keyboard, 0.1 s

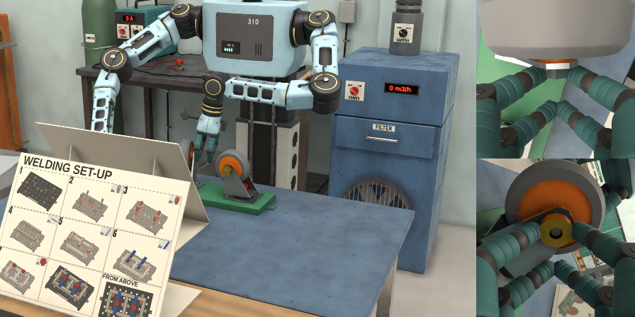R -200 597 1725, 98 4 -22, -5 -92 -39, 22, tips 19 -19 132, 19 20 132, -19 4 128, -19 -7 128. L -96 589 1726, -17 99 3, 16 0 99, 13, tips 18 15 131, 19 -14 130, -19 -4 130, -19 7 130. Base. Camera 1495, 0 33 95, 100 -1 0

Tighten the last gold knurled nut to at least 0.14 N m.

R> f2 w3 i12 l2 x15 L> x13 thumb 0 1 0 index 0 -1 0 middle 0 -1 0 ring 0 1 1
